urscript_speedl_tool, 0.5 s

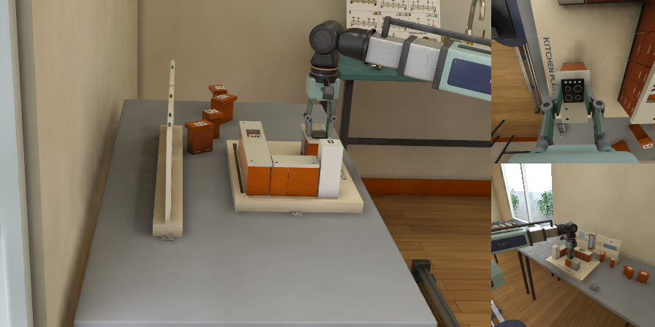R 209 625 1825, 0 100 0, -100 0 -8, 37. Camera 717, 2 37 93, 100 -5 0

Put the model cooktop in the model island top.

speedl(in_tool([0.000, 0.000, -0.001, 0.00, 0.00, 0.00]), a=5)
rq_move(130)
